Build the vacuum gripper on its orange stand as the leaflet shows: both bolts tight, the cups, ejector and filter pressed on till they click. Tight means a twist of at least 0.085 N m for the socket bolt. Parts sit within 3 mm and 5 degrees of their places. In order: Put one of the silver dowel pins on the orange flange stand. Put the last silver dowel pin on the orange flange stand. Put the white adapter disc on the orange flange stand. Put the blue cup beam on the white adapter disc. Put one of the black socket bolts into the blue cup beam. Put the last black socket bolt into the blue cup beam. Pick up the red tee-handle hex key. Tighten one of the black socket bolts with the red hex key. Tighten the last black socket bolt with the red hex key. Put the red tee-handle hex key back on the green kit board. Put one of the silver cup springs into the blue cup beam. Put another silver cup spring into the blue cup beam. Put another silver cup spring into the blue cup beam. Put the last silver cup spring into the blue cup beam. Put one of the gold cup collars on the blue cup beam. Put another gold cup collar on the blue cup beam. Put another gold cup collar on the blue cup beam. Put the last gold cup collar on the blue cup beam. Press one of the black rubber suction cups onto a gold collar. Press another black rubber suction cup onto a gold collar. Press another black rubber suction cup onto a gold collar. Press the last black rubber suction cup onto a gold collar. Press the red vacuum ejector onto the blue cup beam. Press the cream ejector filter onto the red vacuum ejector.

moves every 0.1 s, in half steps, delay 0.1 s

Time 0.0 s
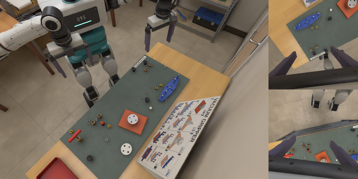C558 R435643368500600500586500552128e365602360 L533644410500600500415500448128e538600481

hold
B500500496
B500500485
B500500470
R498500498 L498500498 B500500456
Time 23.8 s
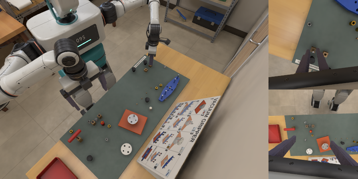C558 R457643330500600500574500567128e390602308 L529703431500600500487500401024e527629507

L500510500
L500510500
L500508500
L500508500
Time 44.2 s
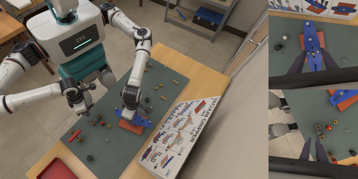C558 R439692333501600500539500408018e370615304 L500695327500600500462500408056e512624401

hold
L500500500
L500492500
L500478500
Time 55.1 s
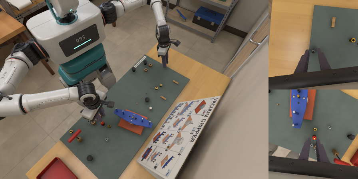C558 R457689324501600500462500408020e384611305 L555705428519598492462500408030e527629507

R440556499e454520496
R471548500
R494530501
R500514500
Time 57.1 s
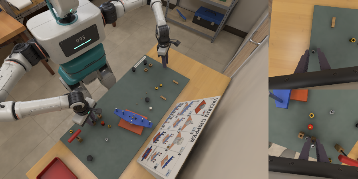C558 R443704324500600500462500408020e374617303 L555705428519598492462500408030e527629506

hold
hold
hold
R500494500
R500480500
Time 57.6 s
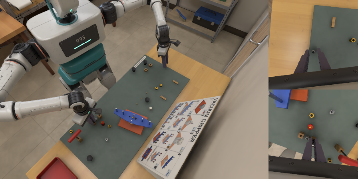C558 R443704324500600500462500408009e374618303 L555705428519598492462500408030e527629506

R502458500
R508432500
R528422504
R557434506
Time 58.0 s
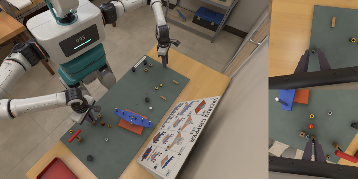C558 R444695324500600500462500408009e373614304 L555705428519598492462500408030e527629506

R579448507e576468512
R590458509e586470518
R592462508
R594464508
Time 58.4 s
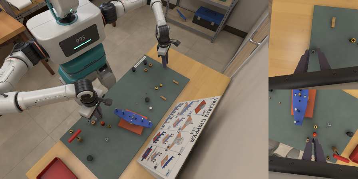C558 R460683326499600501462500408009e388607306 L555705428520598492462500408030e527629506

R594464508
R594464508
R592470508
R592482508
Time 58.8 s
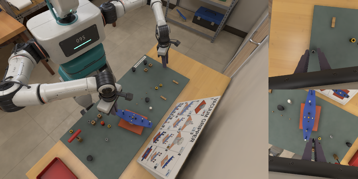C558 R480674327499600501462500408009e407605313 L555705428520598492462500408030e527629506

R575512506
R542554503
R514572499
R502558498
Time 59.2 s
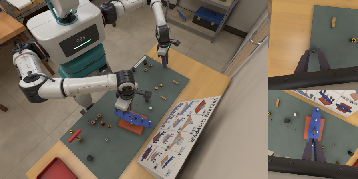C558 R495677329499600501462500408009e421609321 L555705428520598492462500408030e527629506

R500534498
hold
hold
R498500500
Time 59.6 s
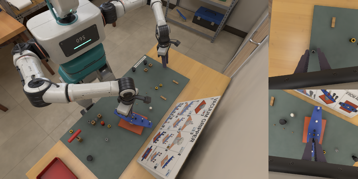C558 R496686329500600500462500408009e421613320 L555705428519598492462500408030e527629507

hold
R500500500
R500502500
R500506500
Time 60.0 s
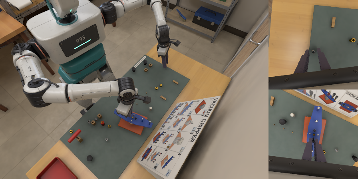C558 R495686329500600500462500408009e421612319 L555705428519598492462500408030e527629507

R500508500
R500508502
R500510502
R500510500
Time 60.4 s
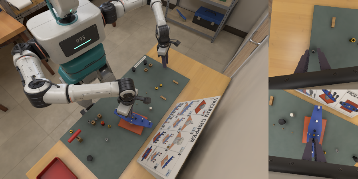C558 R496687329500600500462500408009e421613319 L555705428519598492462500408030e527629507

R500510500
R500510500
R500510498
R500508498
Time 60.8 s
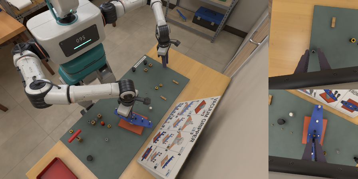C558 R495690329500600500462500408009e421614319 L555705428519598492462500408030e527629507

R500508500
R500510500
R500510500
R500510500
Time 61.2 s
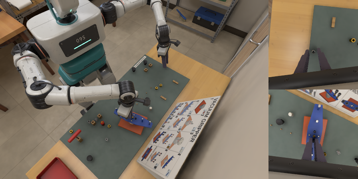C558 R495692329500600500462500408009e421615319 L555705428519598492462500408030e527629507

hold
R500504500
hold
hold
R500500500
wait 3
R500500500500500500514
R500500500500500500511
hold
hold
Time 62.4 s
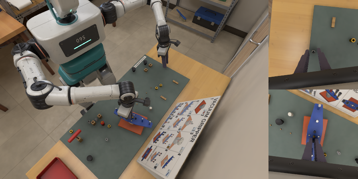C558 R495692329500600500462500408009e421616319 L555705428519598492462500408030e527629507

hold
hold
R500496500
R500484500
R496464499500498500500
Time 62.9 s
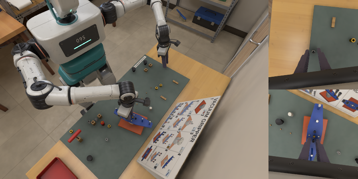C558 R495692329500600500462500408020e421616319 L555705428519598492462500408030e527629507

R484440493500492500500
R470432486500482500500
R453456480500472500500
R439484477500466500512
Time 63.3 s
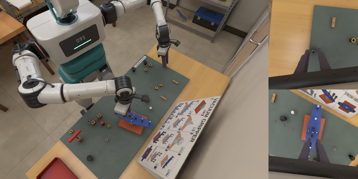C558 R492681327500600500468500405020e417610317 L555705428519598492462500408030e527629507

R435496473500464500500
R437498473500464502500
R437498473500462502500
R436500471500462502500
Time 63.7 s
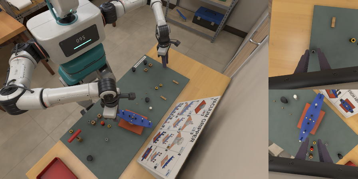C558 R478679322501600500494500400032e404609310 L555705428519598492462500408030e527629507

R434500472500464502500
R435498473500464502500
R437498473500464500500
R437498473500464500500
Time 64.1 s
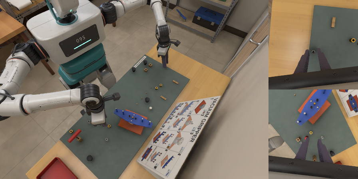C558 R464678316500600500523500403032e390611306 L555705428519598492462500408030e527629507

R437500473500464502500e437502493
R437500473500464502500
R437498473500464502500
R435498473500464502500
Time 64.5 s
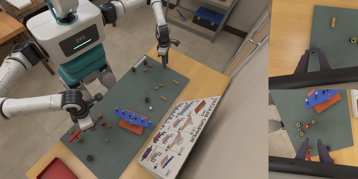C558 R450678310501600500549499413032e375612304 L555705428519598492462500408030e527629507

R435498473500464502500
R437500473500464500500
R439508475500464500500
R448516479500468502500
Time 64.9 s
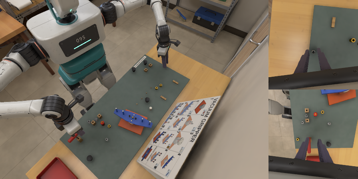C558 R436678304501600500571499429032e361615305 L555705428519598492462500408030e527629507

R468526487500482502500
R489530496
hold
R500504500
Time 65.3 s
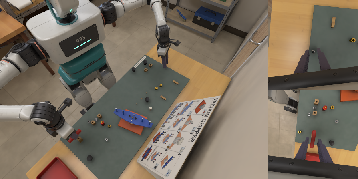C558 R429683301500600500581500441032e354618306 L555705428519598492462500408030e527629507

hold
hold
R500502500
R500506498
R498508498
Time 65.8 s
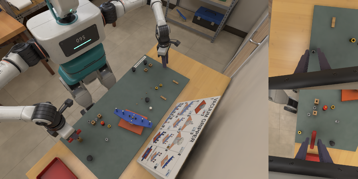C558 R429684301500600500580500440032e354619306 L555705428519598492462500408030e527629506

R498510498
R500512500
R500512500
R500510502
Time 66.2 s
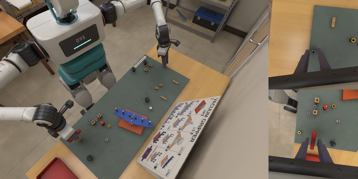C558 R429686301500600500580500440032e354619306 L555705428519598492462500408030e527629506

R500510500
R500510500
R500512500
R500512500
